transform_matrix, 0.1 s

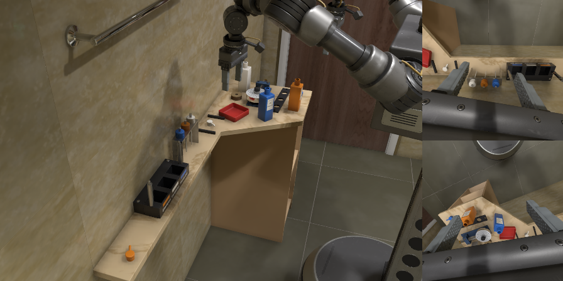R 361 -138 1194, 0 0 -100, 0 100 0, 110. L 576 251 1157, 2 0 -100, 4 100 0, 77. Base. Camera 34 1372 1743, 40 -73 -55, -87 -48 0
right matrix: -1.000 0.000 0.000 0.361 0.000 1.000 -0.001 -0.138 0.000 -0.001 -1.000 1.194; gripper: 0.110
left matrix: -0.999 0.043 0.021 0.576 0.043 0.999 -0.004 0.251 -0.021 -0.003 -1.000 1.157; gripper: 0.077
base: 0.000 0.000 0.000

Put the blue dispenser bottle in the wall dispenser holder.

right matrix: -1.000 0.000 0.000 0.361 0.000 1.000 0.000 -0.139 0.000 0.000 -1.000 1.193
left matrix: -0.977 0.190 0.093 0.579 0.189 0.982 -0.021 0.196 -0.096 -0.003 -0.995 1.135; gripper: 0.042
